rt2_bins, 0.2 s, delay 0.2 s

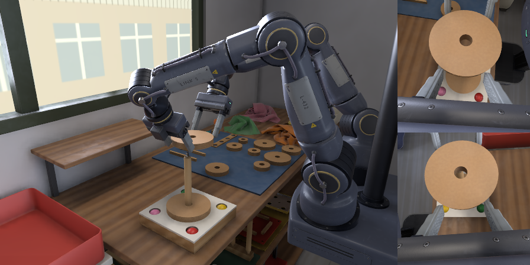R 447 186 272, -3 56 -83, 100 6 0, 70. L 438 323 274, 4 -57 -82, -100 -7 0, 69. Base. Camera -85 923 591, 57 -75 -34, -80 -60 0

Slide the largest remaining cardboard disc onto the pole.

0 127 130 128 128 128 130 95 127 130 127 129 127 128 96 128 128 128
